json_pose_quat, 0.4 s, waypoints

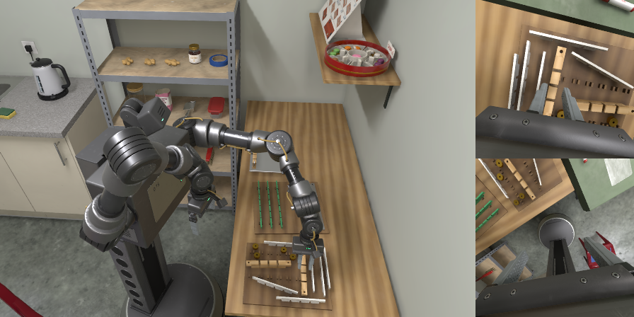R 289 -41 332, 0 0 -100, 0 -100 0, 110. L 640 76 79, 7 -24 -97, -96 -28 0, 30. Base. Camera 692 -696 1268, -29 69 -66, 92 38 -1
{"right": {"position": [0.289, -0.041, 0.332], "rotation": [0.000, 1.000, 0.000, 0.000], "gripper": 0.110}, "left": {"position": [0.640, 0.076, 0.079], "rotation": [0.075, 0.794, -0.595, 0.098], "gripper": 0.030}, "base": [0.000, 0.000, 0.000]}

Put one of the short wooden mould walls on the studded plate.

{"left": {"position": [0.641, 0.076, 0.032], "rotation": [0.075, 0.795, -0.594, 0.099]}}
